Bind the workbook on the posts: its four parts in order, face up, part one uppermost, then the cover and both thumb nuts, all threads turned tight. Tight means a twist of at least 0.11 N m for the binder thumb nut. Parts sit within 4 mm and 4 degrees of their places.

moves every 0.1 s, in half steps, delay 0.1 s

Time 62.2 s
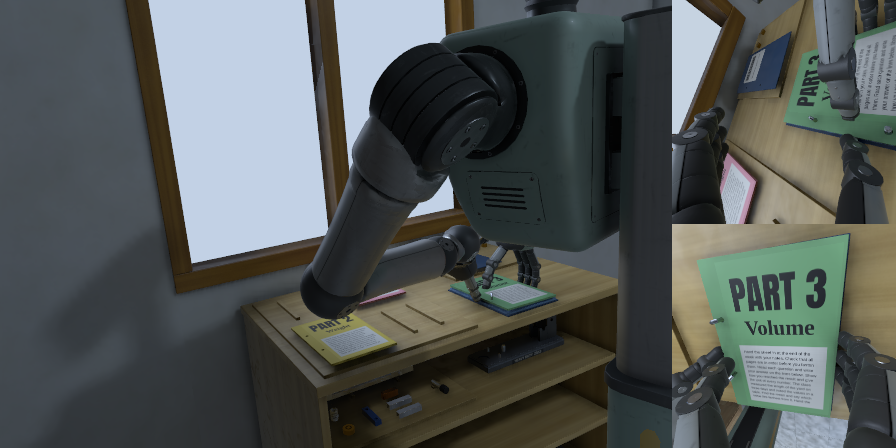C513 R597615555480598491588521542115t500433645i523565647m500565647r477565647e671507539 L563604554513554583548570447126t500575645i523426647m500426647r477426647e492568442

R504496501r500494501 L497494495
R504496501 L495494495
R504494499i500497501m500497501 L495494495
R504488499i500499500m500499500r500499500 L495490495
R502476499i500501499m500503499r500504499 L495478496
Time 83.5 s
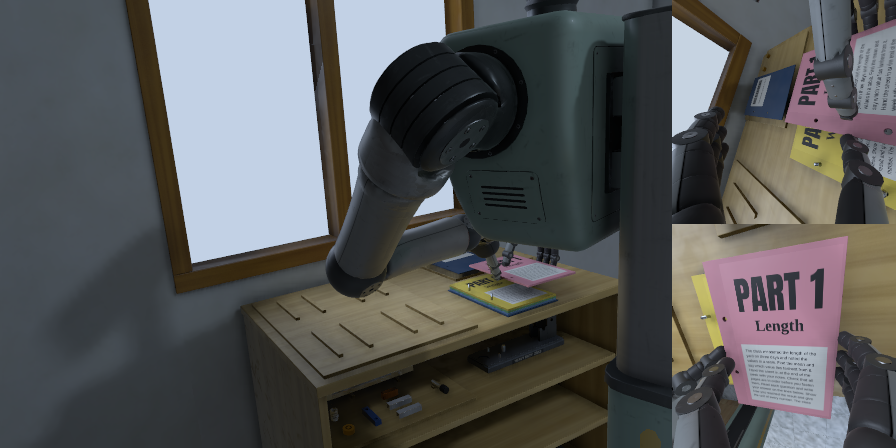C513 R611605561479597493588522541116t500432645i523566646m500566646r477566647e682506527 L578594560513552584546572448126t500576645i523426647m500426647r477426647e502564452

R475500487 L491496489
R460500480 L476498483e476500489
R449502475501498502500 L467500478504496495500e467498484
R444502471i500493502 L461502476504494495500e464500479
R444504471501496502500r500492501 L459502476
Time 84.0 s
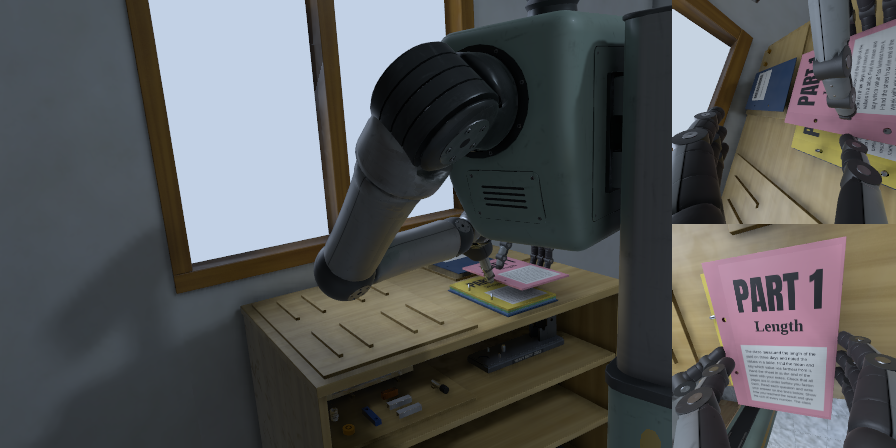C513 R605606558479598494588522542116t500432645i523566647m500566646r477566647e680506531 L572595557512552585546573449126t500575645i523426647m500426647r477426647e496564449

R453506476 L470506481504496495500
R468510482m500493502 L485510487
R482510489 L500508494
R490510493 L507506498
R491508495 L508506500t500500499
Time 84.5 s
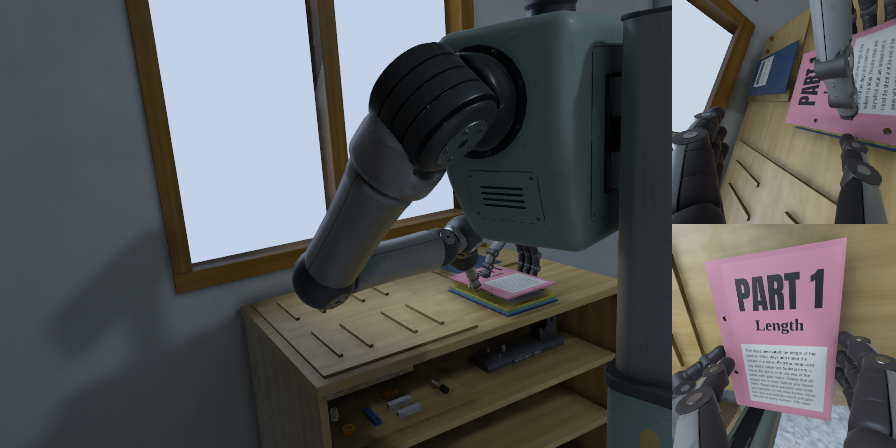C513 R596609554479598494588521543116t500432645i523566647m500566646r477566646e674506537 L564598553511551585547573450126t500575645i523426647m500426647r477426647e489565444

R491506495r500492502 L508506500
R491502493i500492501
Lt500501500
hold
hold
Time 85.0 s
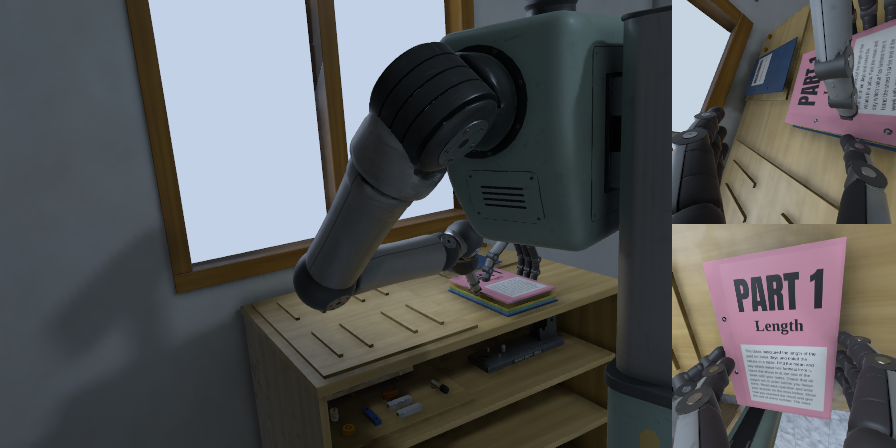C513 R596611554479598494588521543116t500432645i523566646m500566646r477566646e674506537 L564600553511551585547573450126t500576644i523426647m500426647r477426647e489565444

hold
R493500496 L511498499
R493504496 L511502499
Ri500493502m500493502 Lt500499500
R491500493r500493502 L508498502
R489500495r500493503 L506500502
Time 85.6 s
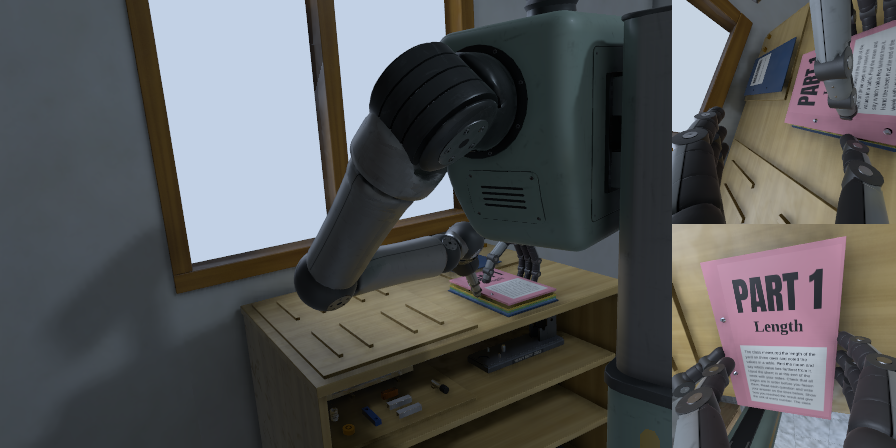C513 R597612555479598494588521543116t500432645i523566646m500566647r477566646e673506537 L564601553511551585547573450126t500575645i523426647m500426647r477426647e490565444

hold
R491498495 L508498500
R493500494 L508500500
R493500494
Lt500501500
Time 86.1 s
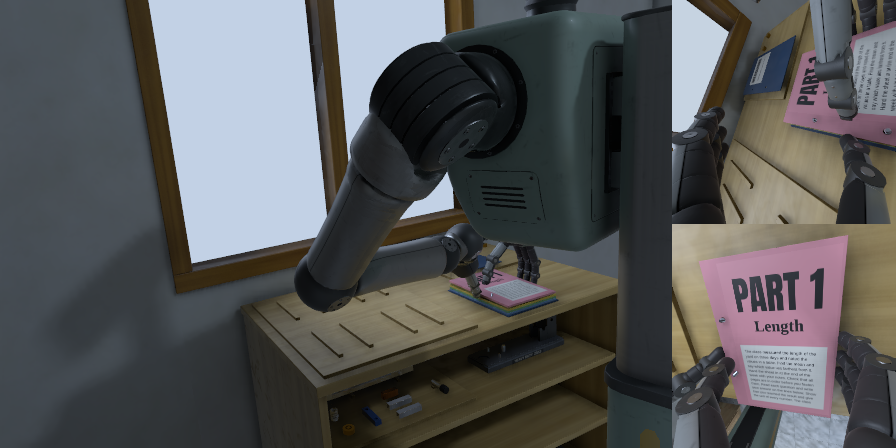C513 R596613555479598494588522543116t500432645i523566646m500566647r477566647e673506538 L564601553511551585547573450126t500575645i523426647m500426647r477426647e490565444

Rr500492501
Ri500492502m500492502 L508498500
Lt500502500
R495496496 L506496500
R499496498 L501494496
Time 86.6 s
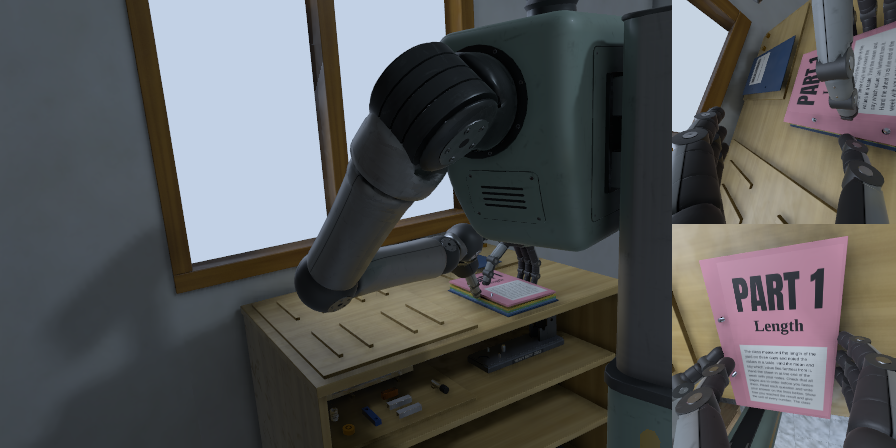C513 R596613555479598494588521543116t500433645i523566647m500566647r477566647e673506538 L564602553512551585547572450126t500574646i523426647m500426647r477426647e490565444

R502496499 L499494496t500503499e495494503
R504496499m500494501r500495501 L495494495
R504494501i500496501m500496501 L495492495
R504490501i500498500m500498500r500499500 L495492495
R502484499i500500501m500500499 L497486497t500499500
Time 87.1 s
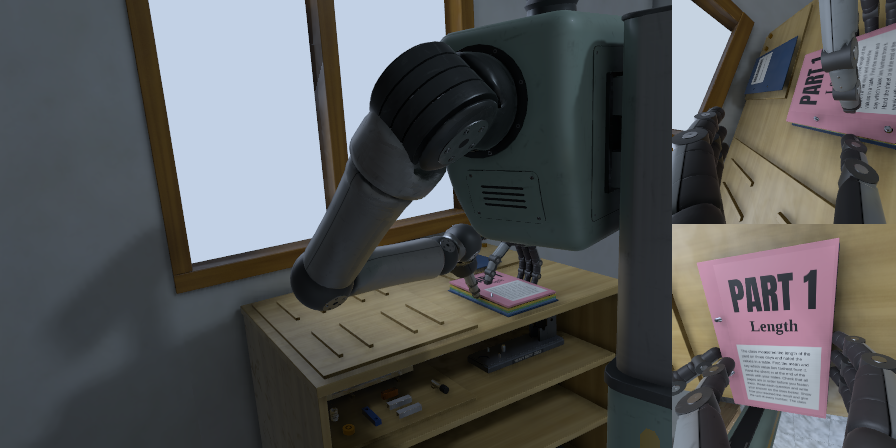C513 R598613555478597494587522543111t500432645i523561648m500561648r477561648e674506537 L563601552512550586548572451126t500577645i523426647m500426647r477426647e488565443

R501476498i500503499m500503499r500504499 L497476497
R501464498i500505499m500506499r500505499 L499464498t500499500
R501456496i500505498r500505499 L499456498
R501460496 L501460498
R501470498 L499472496
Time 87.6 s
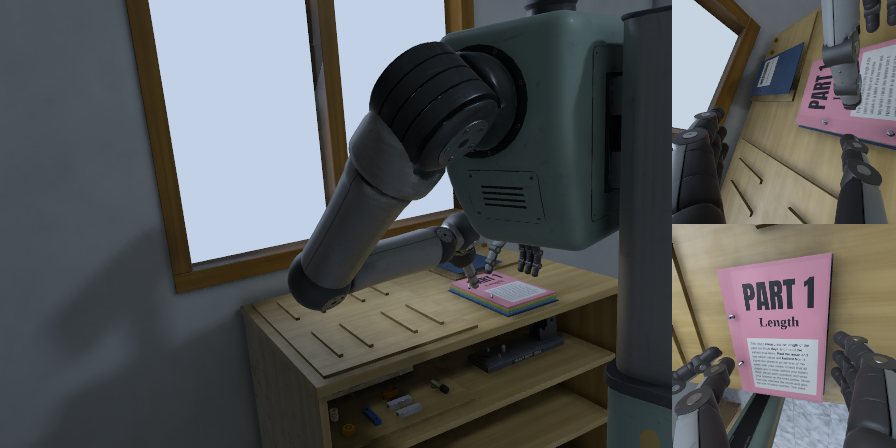C513 R598604555478597494587523543115t500433645i523565647m500565647r477565647e677506533 L562592552512550586549572451126t500576645i523426647m500426647r477426647e487564443

R499484498 L501484496
hold
hold
R501498498 L499498498
hold
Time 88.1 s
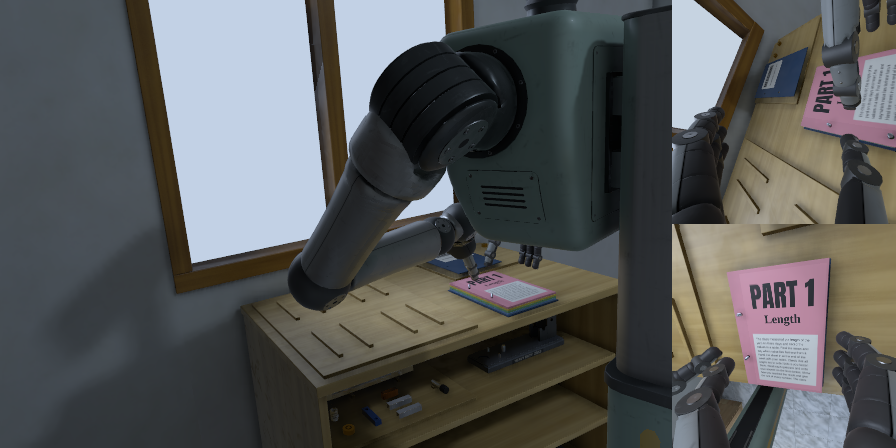C513 R598602555478597494587523543115t500432645i523566646m500565647r477566647e677505533 L562590552511550586549572451126t500576645i523426647m500426647r477426647e487564443

B499495498
B496483493
B493470488
B490459484
B488450481
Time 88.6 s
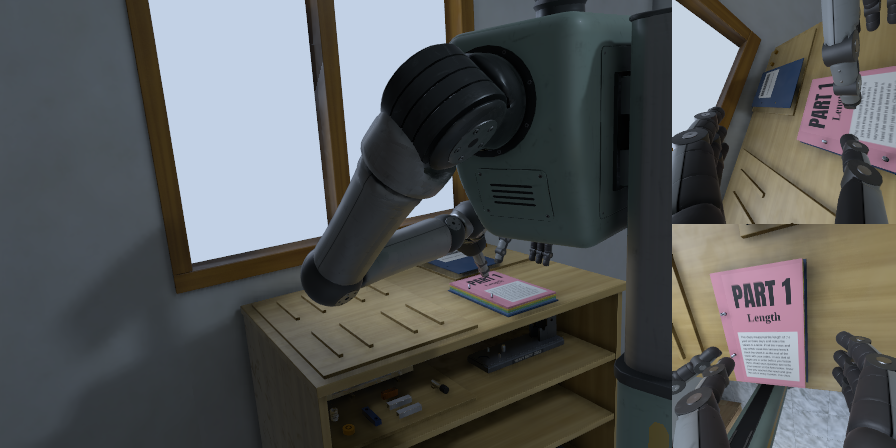C513 R608601559478597495588522541115t500432645i523566646m500565647r477566647e685505534 L572590556514550586548572450126t500576645i523426647m500426647r477426647e494564448

B487447479
B488449480
B489455482
B491464485
B494475490
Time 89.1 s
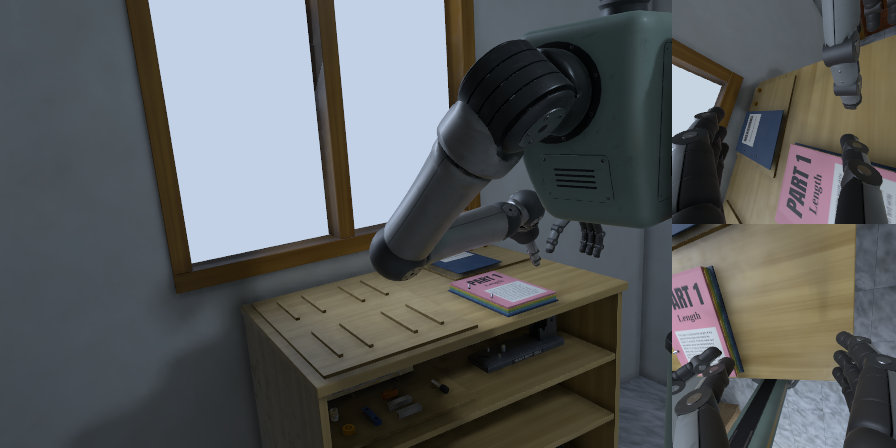C513 R646602570477597496591523534115t500432645i523566646m500565647r477566647e722505540 L610590571520550584544572446126t500576645i523426647m500426647r477426647e524564469

B497488495
hold
hold
hold
hold
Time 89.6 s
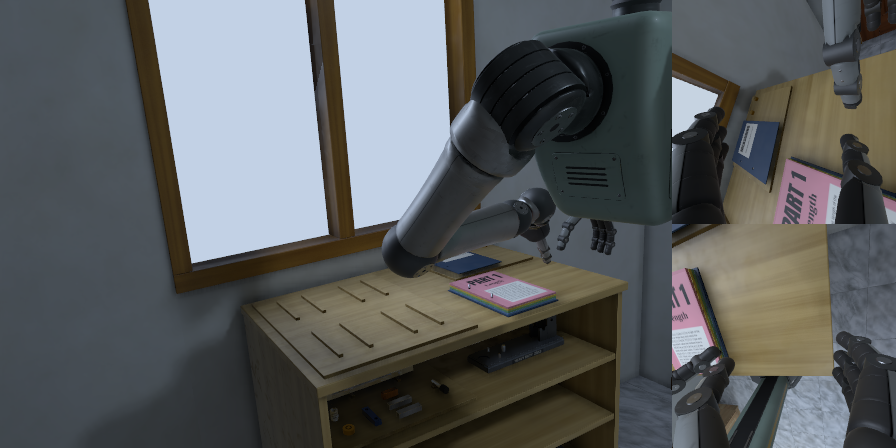C513 R649601571477597496591522534115t500432645i523566646m500565647r477566647e726505540 L613590571521550584544572446126t500576645i523426647m500426647r477426647e527564471

hold
hold
L499498498
hold
hold
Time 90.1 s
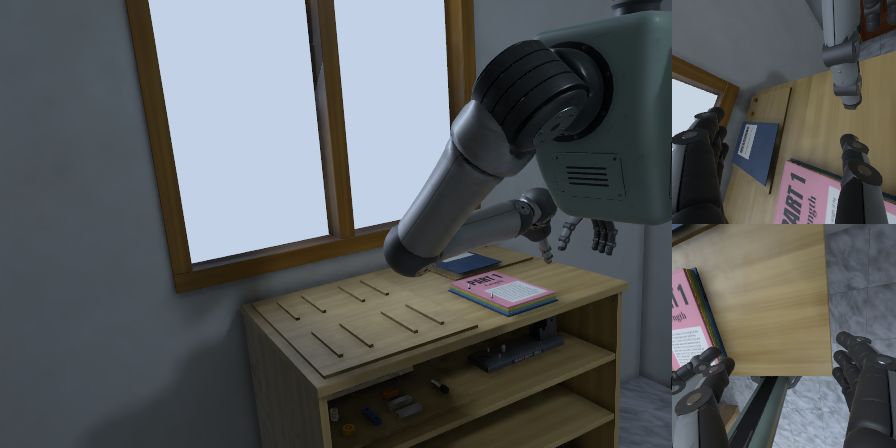C513 R650602571477597496591523533115t500432645i523566646m500565647r477566647e726505540 L614590572521550584543572446126t500576645i523426647m500426647r477426647e527564472

R487498509 L488498507
R473498521500498500500 L472500519500498500500
R452500538 L450502536
R435500552498496499500 L432502547498498499500e485494496
R424498563 L421500557499496498500e483490501
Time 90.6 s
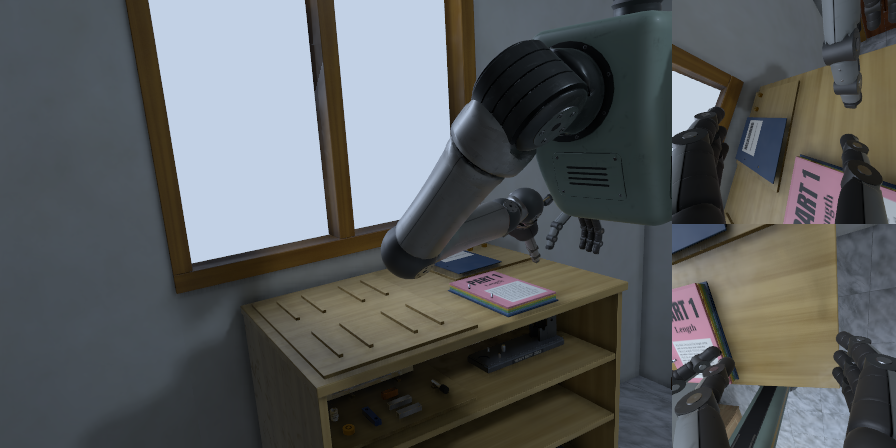C513 R642602577477597496591523535115t500432645i523566646m500565647r477566647e721505546 L606590577520550584544572446126t500576645i523426647m500426647r477426647e526565470

R418498568500496500500 L416500561e484486506
R421498567500496500500 L416502559500496500500e487484509
R419498566501496498500 L416500559498496499500e490482514
R421502565501496498500 L418502560498496499500e493480517
R424504563500496500500 L419506558500496500500e496478520
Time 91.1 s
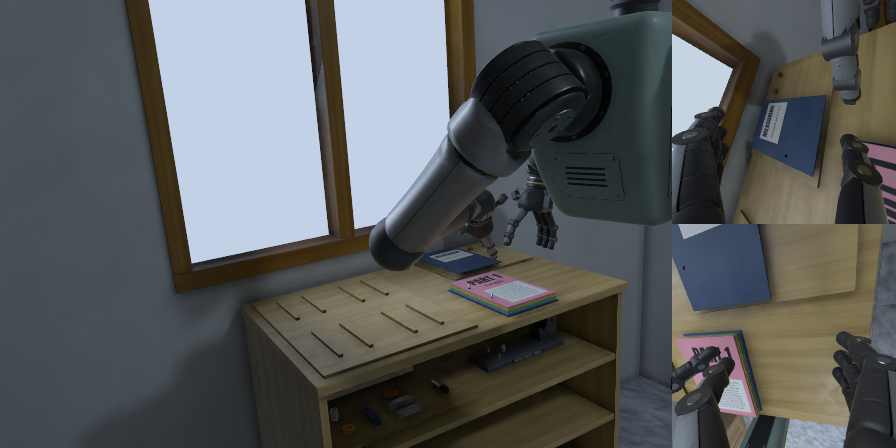C513 R619603598479598493590522538115t500432645i523566646m500565647r477566647e693504567 L581591596517552584547571447126t500576645i523426647m500426647r477426647e521560472

R424504563500496500500 L421506557500496500500e498476522
R426506562500496500500 L424508553498496499500e503476526
R429508559500496500500 L427508552e507476527
R432508555500496500500 L427510550500496500500e510474530
R435508554501496498500 L430510549500496500500
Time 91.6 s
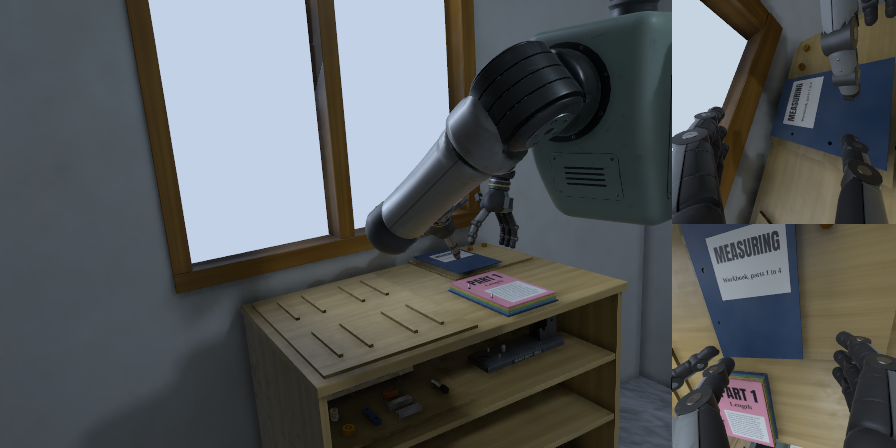C513 R601605614479597491588523541115t500432645i523566646m500565647r477566647e671505574 L562594610515552584549570448126t500576645i523426647m500426647r477426647e521555477

R442508550501498498500 L438508543
R454506537 L451506532500498500500
R471504523502498501500 L470504518
R487500509 L488498507500498500500
L496496499
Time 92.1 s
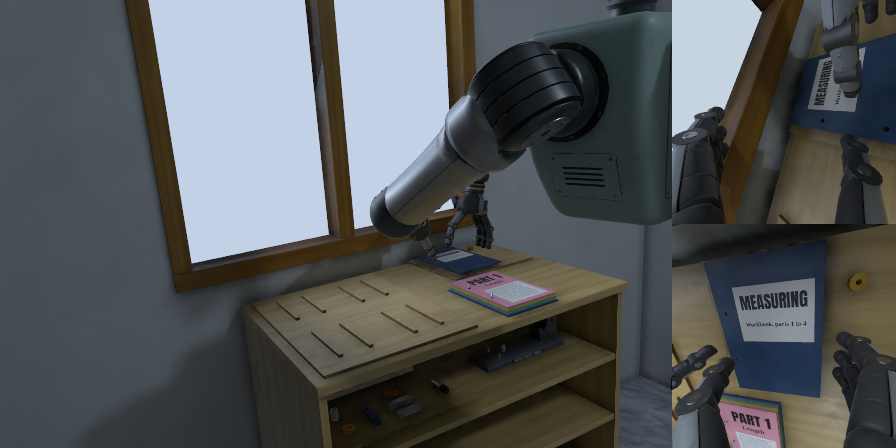C513 R588607625480597490587522543115t500432645i523566646m500565647r477566647e645509574 L549597620514553584550570448126t500576645i523426647m500426647r477426647e524549484

hold
hold
L499498498
hold
R497506495 L499504496
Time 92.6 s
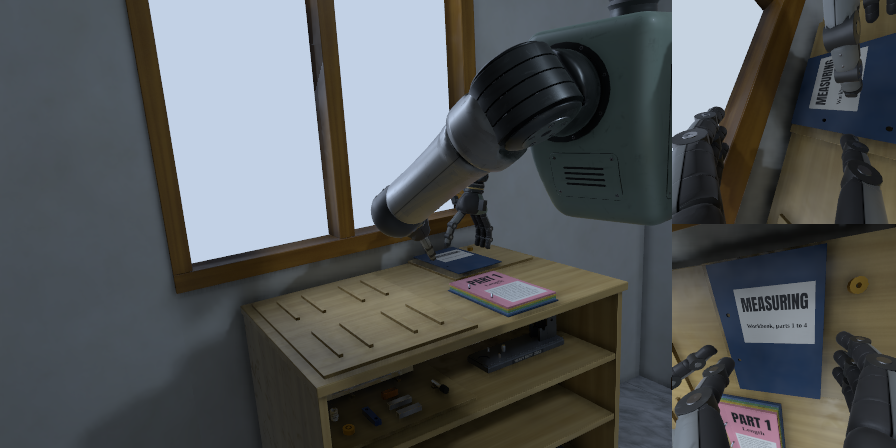C513 R588607625480598490587522543115t500432645i523566646m500565647r477566647e644509574 L549597620513553584550569448126t500576645i523426647m500426647r477426647e525549484

R493524496 L497520495500498500500
R491532493 L497530495500496500500
R493528494 L499528496
R495516495 L503516497
R496506493500500500500 L507506498
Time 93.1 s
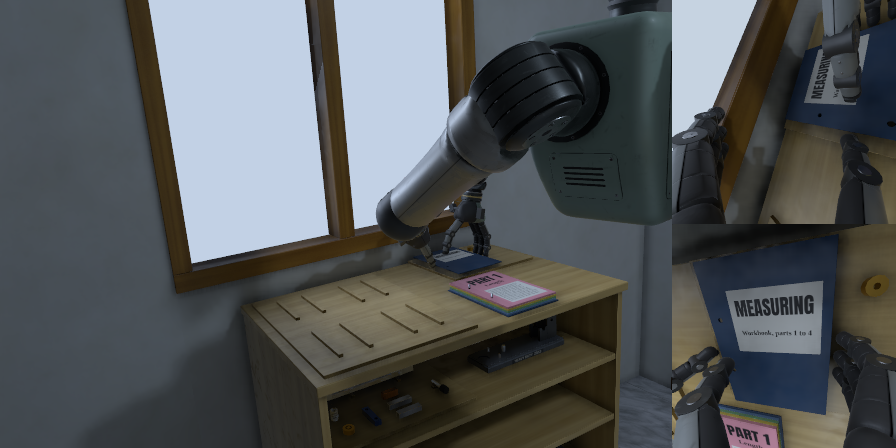C513 R586614625480598490587522543115t500432645i523566646m500566647r477566647e640513573 L549603620512553584551569449126t500576645i523426647m500426647r477426647e527551484

R495500490 L508500500
R493500490 L508500500
R490500491m500499500 L508500500
R492500491 L508498500
R494498492i500498501
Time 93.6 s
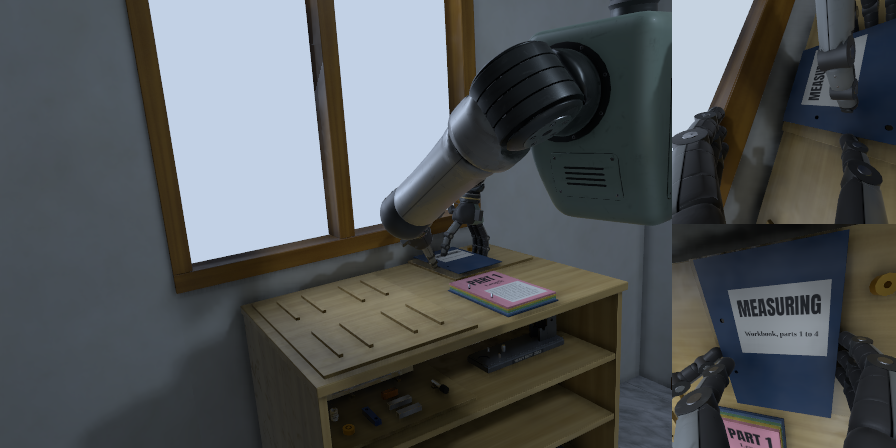C513 R585614624481598491588521543118t500432645i523568646m500569646r477568646e639513573 L550603620512553584551569449126t500575645i523426647m500426647r477426647e529550485

Rm500496501r500497501 L506496500
R496494493i500496502m500495501r500496501 L506494500
R496488493r500495501 L506488500
R495482495i500495502m500494502r500495502 L506482500
R495476495r500494502 L506476500
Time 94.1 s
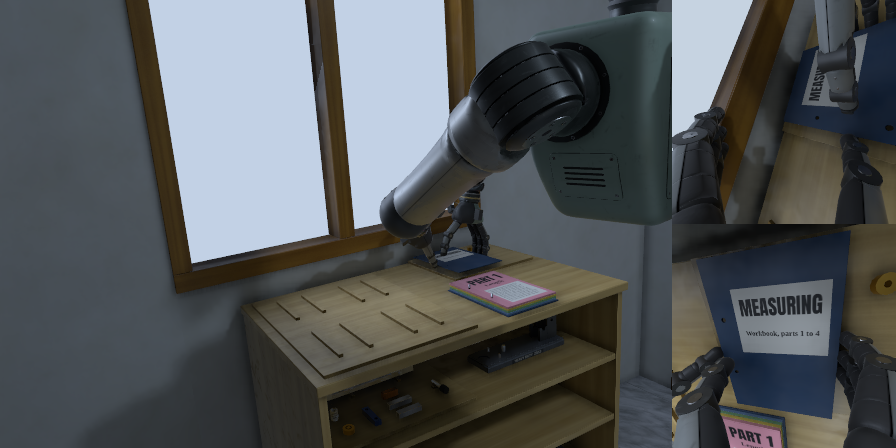C513 R585613624481598491588521543118t500432645i523569646m500568646r477568646e640513573 L550602621512554584550569448126t500576645i523426647m500426647r477426647e529550485

R494478492i500494501 L505476497
Rm500494501 Lt500499500
Ri500494501m500493501r500494502
R495496495i500494501r500494502
Rr500494501
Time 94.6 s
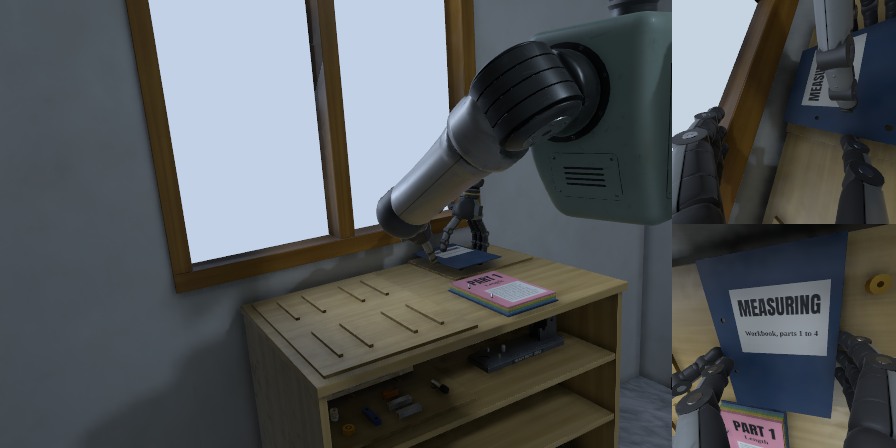C513 R585611624481598491588521543117t500432645i523567646m500567646r477567647e641511573 L550600620511554583550570448126t500576645i523426647m500426647r477426647e527550485

R496492493r500494501 L509490498
R496482484 L512480493e496496501
R501472473 L518470482
R509466453 L527464462
R519466435m500494502 L535466441
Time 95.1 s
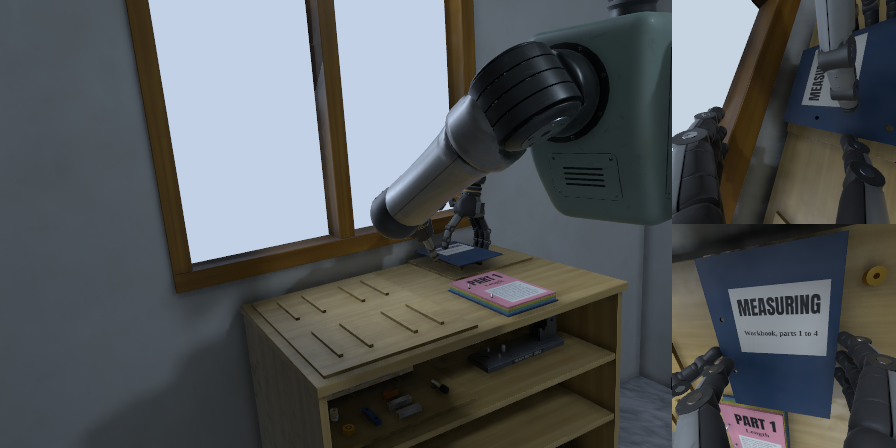C513 R587607619481598491588521543116t500432645i523567646m500566646r477566646e649508575 L552596616511554583549570448126t500576645i523426647m500426647r477426647e522551481

R527478414 L543476423503500497500
R533490399499500504500 L549488408e467536441
R537496394i500494502 L553496401e470534437
R537496392499500504500 L554496399e474532438
R537496392m500493502r500493502 L554496399503498497500e480532440
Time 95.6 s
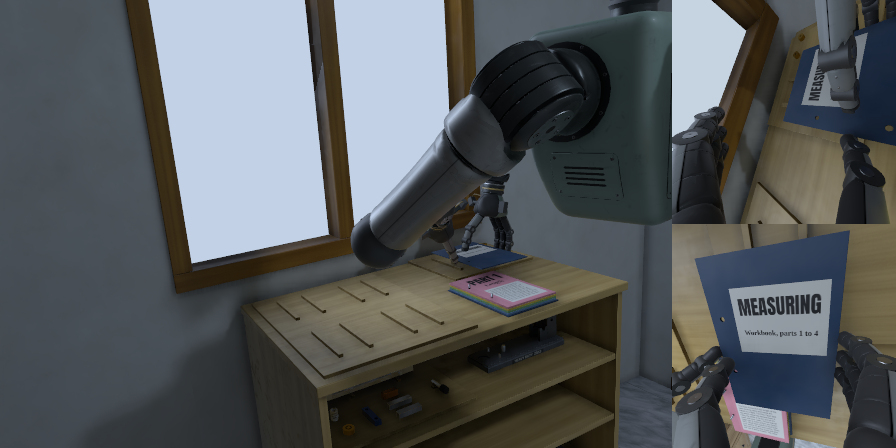C513 R596605597480598491588522543117t500432645i523567646m500567646r477567646e670506574 L562593595512554583548570448126t500576645i523426647m500426647r477426647e514558468

R535496393499500504500i500493502 L551494400e484528441
R534498395 L551496400503500497500e487524444
R533498399 L550496404e489520451
R530496411499500502500 L545496417e493516460
R523496427i500492502m500492502 L538494434e496512470
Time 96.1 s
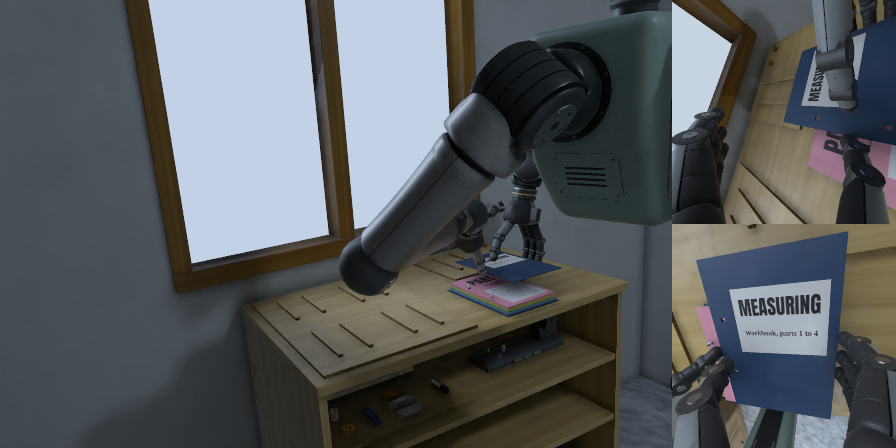C513 R608605571480598492588522542117t500432645i523567647m500567647r477567647e689507569 L573594569512554584547571448126t500576645i523426647m500426647r477426647e508564453

R513498448 L528496454e499508481
R506498464 L521496471
R499496481 L512496487
R495496490i500492501r500492501 L509494496t500499501
hold
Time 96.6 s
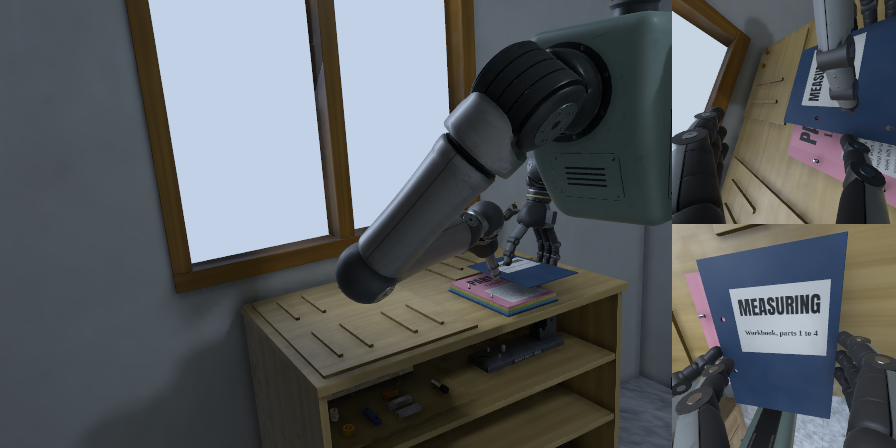C513 R612605562480598492588522542116t500432645i523566647m500566647r477566647e695508566 L577594560512554584547571448126t500576645i523426647m500426647r477426647e506565447

Rm500492501 Lt500499501
R490496493 L506494500
R482498491r500493502 L497494495
R471500485501500504500 L486496490
R458500480i500493502 L473498484
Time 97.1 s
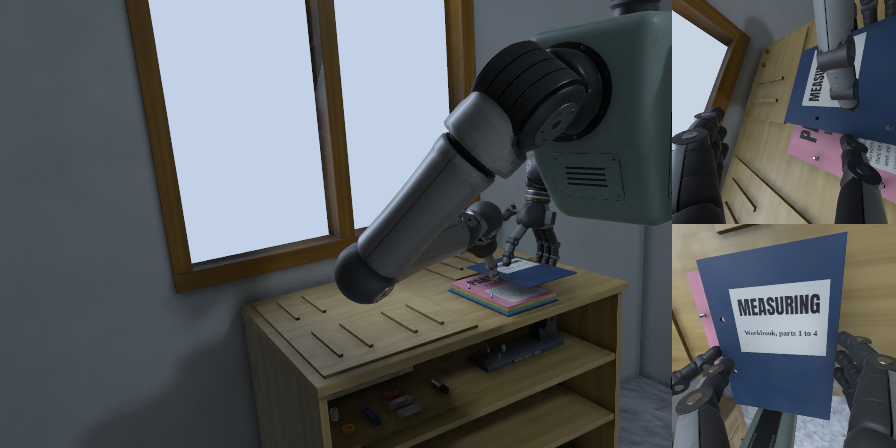C513 R610605561480598491588522542115t500432645i523566646m500566646r477566646e694508566 L576594559512554584547571448126t500576645i523426647m500426647r477426647e506565447

R449502475 L464500481503496497500
R443502473501498504500m500493502 L459502478505496497500e474488466
R446504476 L460502478e474486466
R456506479 L471504484
R471508485r500494502 L486508492
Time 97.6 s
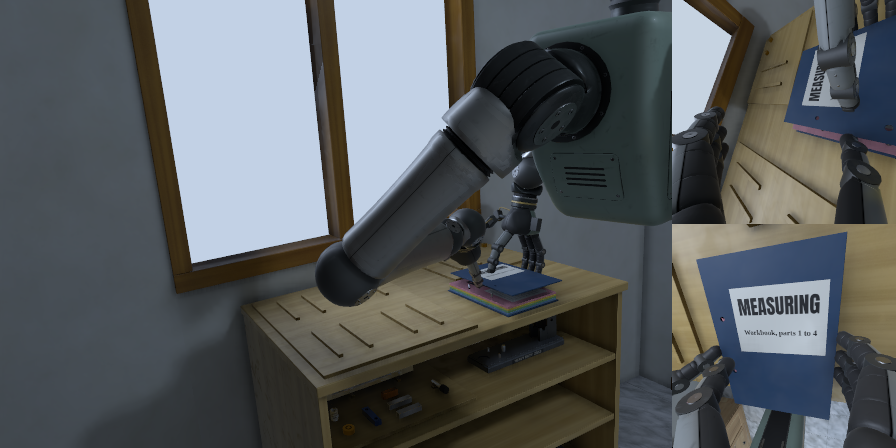C513 R598607556479597492587523543115t500432645i523566647m500565647r477565647e682510571 L564596553511553584547572449126t500576645i523426647m500426647r477426647e498561437

R484508491 L497508497
R489508495e489502503 L504508499t500499500
R493508496e493500502 L508508500
R493506496m500494502 L508504500
R493502496 L506500500
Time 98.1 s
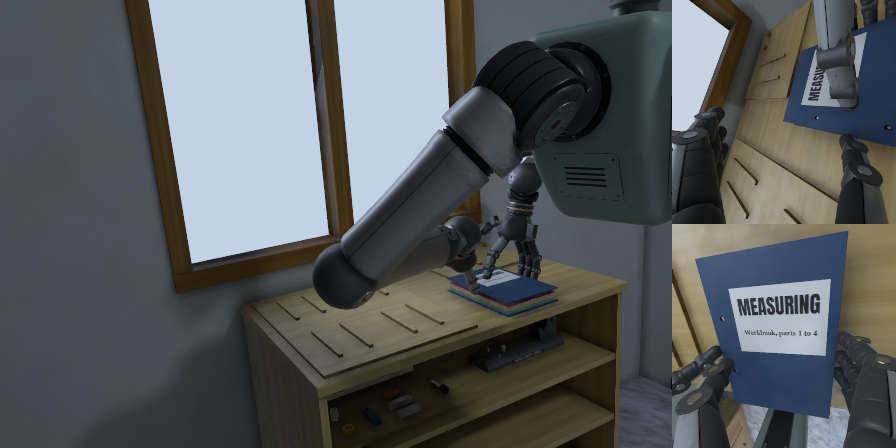C513 R597610556478597492587523543115t500432645i523566647m500566647r477566647e680511571 L562599553511553584547572449126t500575645i523426647m500426647r477426647e498562435

Rr500494501
hold
Ri500494502m500494501
Rr500495501 L508496502t500500499
R493498496 L508498502
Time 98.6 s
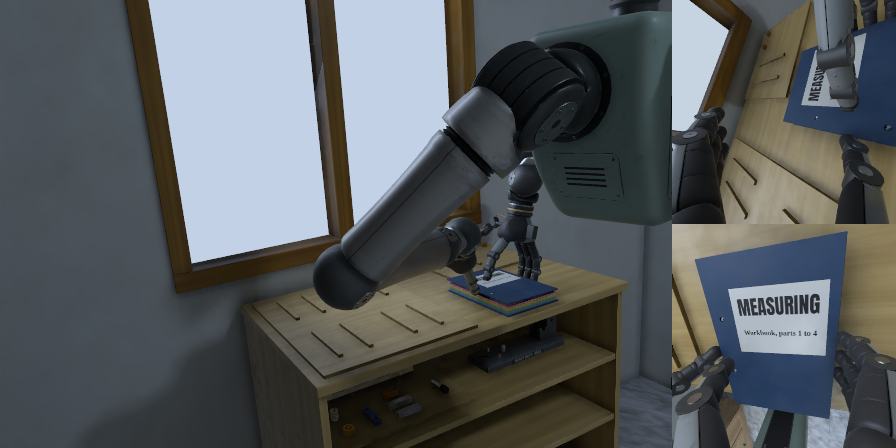C513 R597611556478597492587523543115t500432645i523566647m500566647r477566647e680511571 L562599553511553584547572449126t500575645i523426647m500426647r477426647e498562435

R493500496499500502500 L508500502502498494500t500501500
R493502496 L508502500
R493502494 L508502500
R493502494 L506500500
R493500496 L506498500
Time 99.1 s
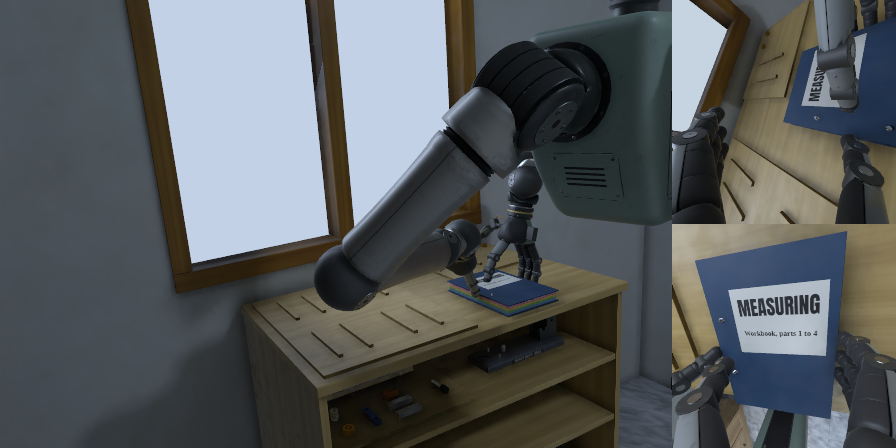C513 R597612555479597492587523543116t500432645i523566647m500566647r477566646e680512571 L563600553511553584547572448126t500576645i523426647m500426647r477426647e499562435

Ri500493501 L506500502
R490498497
R491500495 L506500502
L506498500
L508498500t500499500
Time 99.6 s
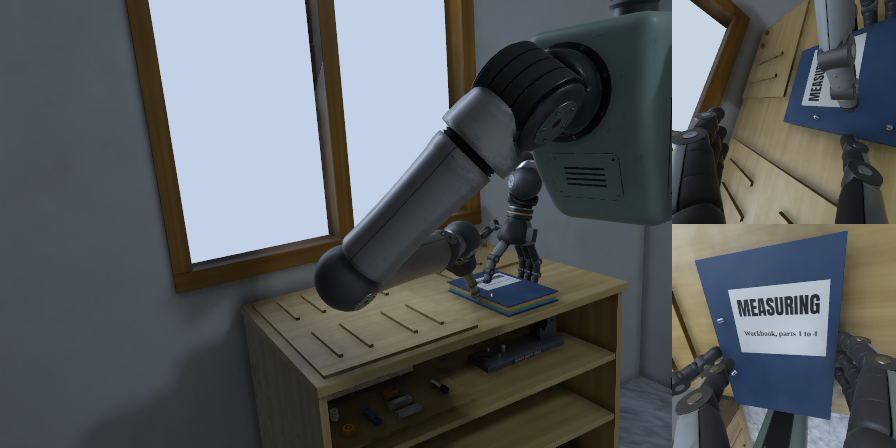C513 R597613556479597492588522543116t500433645i523566646m500566647r477566646e679512572 L562601553511553584547572448126t500576645i523426647m500426647r477426647e499562435

R493498496m500494501
hold
hold
R497496497 L502496499
R501496498 L499496498
R504496501 L497496497
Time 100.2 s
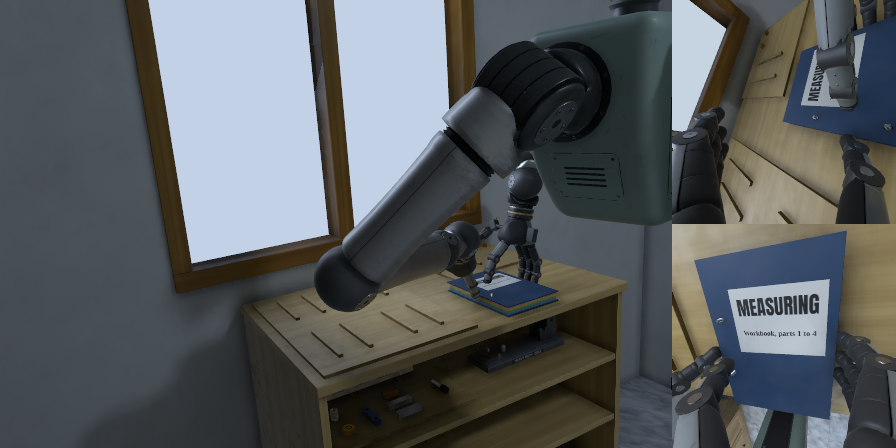C513 R597612556479597492587523543114t500433645i523565647m500565647r477565647e679512572 L562601553512553584547571448126t500575645i523426647m500426647r477426647e499562434

R506496502i500496501 L495494496
R504494501m500497501r500498501 L493492494t500501500
R504488501i500499500m500499500r500501500 L493490494
R504474501i500503500m500503500r500504500 L495478496
R502460499i500504499m500504499r500504499 L491462495e482480503
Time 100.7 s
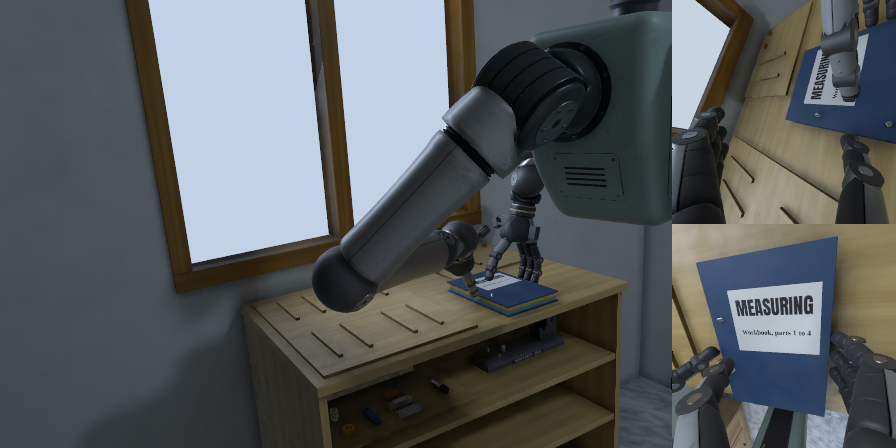C513 R599611556478597492587524543111t500432645i523561648m500561647r477562648e682512571 L561600552512552585549571449126t500576645i523426647m500426647r477426647e498562433

R500444494501504498500i500504499m500504499 L475446487495504505500t500499500
R495436490500512494500m500503499 L452440478488510513500
R484450485496538484500 L426460466478520525500e440412508
R475472478493564475500i500501500 L402488455469526535500e438398512
R466486472492576469500e383468523 L391502452466530538500e452408507
